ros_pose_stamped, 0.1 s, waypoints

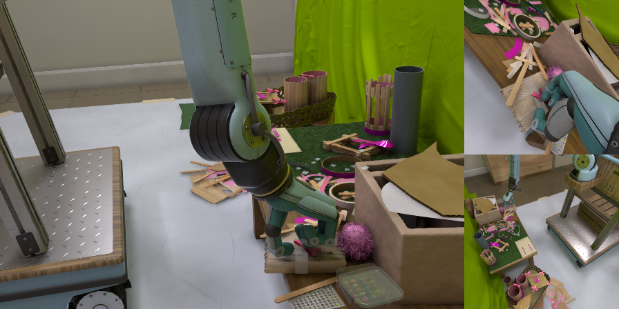R 631 -507 17, -5 -1 -100, 96 26 -5, 7, tips 18 31 106, 18 62 106, 6 44 74, -10 40 66, -21 39 60. Camera 429 -1150 458, 16 91 -39, 98 -20 -5
pose: {position: {x: 0.6309, y: -0.5065, z: 0.0167}, orientation: {x: -0.607, y: -0.794, z: 0.020, w: 0.016}}
gripper: {position: 0.0068}
thumb: {thumb_x: 0.0176, thumb_y: 0.0312, thumb_z: 0.1064}
index: {index_x: 0.0180, index_y: 0.0621, index_z: 0.1063}
middle: {middle_x: 0.0061, middle_y: 0.0439, middle_z: 0.0740}
ring: {ring_x: -0.0101, ring_y: 0.0404, ring_z: 0.0661}
little: {little_x: -0.0211, little_y: 0.0388, little_z: 0.0597}

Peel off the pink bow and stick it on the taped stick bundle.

pose: {position: {x: 0.6302, y: -0.5067, z: 0.0172}, orientation: {x: -0.608, y: -0.794, z: 0.017, w: 0.012}}
gripper: {position: 0.0075}
index: {index_x: 0.0169, index_y: 0.0635, index_z: 0.1092}
middle: {middle_x: 0.0059, middle_y: 0.0435, middle_z: 0.0736}
ring: {ring_x: -0.0102, ring_y: 0.0404, ring_z: 0.0647}
little: {little_x: -0.0207, little_y: 0.0387, little_z: 0.0596}
